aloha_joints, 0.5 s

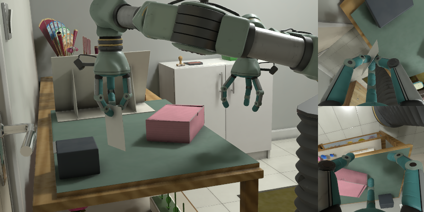R joints 88 19 -74 109 -132 123 123, 444 -17 142, 5 10 -99, -22 97 9, 87, tips 0 -52 147, 45 25 146, -45 26 147. L joints 114 47 -110 63 -116 118 -66, 571 436 204, 0 3 -100, 77 -64 -2, 0, tips 0 9 147, 7 -4 146, -5 -1 143. Torso joints 241. Base. Camera -134 1127 439, 61 -76 -23, -78 -62 -4
[1.997, 0.819, -1.923, 1.100, -2.032, 2.060, -1.149, 0.00, 0.000, 0.009, 0.147, 0.007, -0.004, 0.146, -0.005, -0.001, 0.143, 1.541, 0.337, -1.289, 1.895, -2.311, 2.151, 2.153, 0.62, 0.000, -0.052, 0.147, 0.045, 0.025, 0.146, -0.045, 0.026, 0.147, 0.241, 0.000, 0.000, 0.000]

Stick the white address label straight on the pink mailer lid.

[1.998, 0.821, -1.923, 1.102, -2.032, 2.060, -1.149, 0.00, 0.000, 0.002, 0.143, -0.002, 0.001, 0.140, -0.002, -0.001, 0.143, 1.541, 0.337, -1.289, 1.897, -2.311, 2.151, 2.155, 0.62, 0.000, -0.053, 0.147, 0.045, 0.025, 0.147, -0.045, 0.026, 0.147, 0.241, 0.003, -0.009, 0.015]
